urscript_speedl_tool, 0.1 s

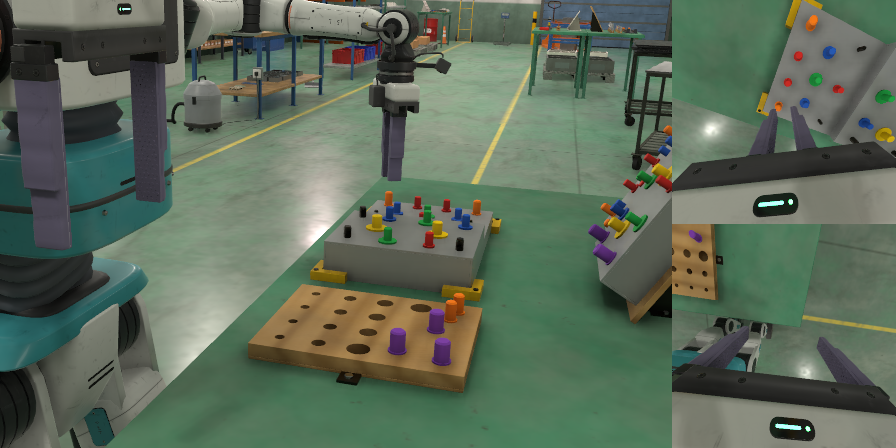R -176 168 586, 0 100 0, -27 0 -96, 128. L 111 315 1384, 0 100 0, 25 0 -97, 25. Base. Camera 413, 1 29 96, 100 -3 0

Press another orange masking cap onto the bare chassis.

speedl(in_tool([0.000, 0.000, 0.000, 0.00, 0.00, 0.00]), a=5) # right
rq_move(0) # right
speedl(in_tool([-0.025, 0.195, -0.130, 0.00, 0.01, -0.09]), a=5) # left
rq_move(204) # left
set_base([0.000, 0.000, 0.00])
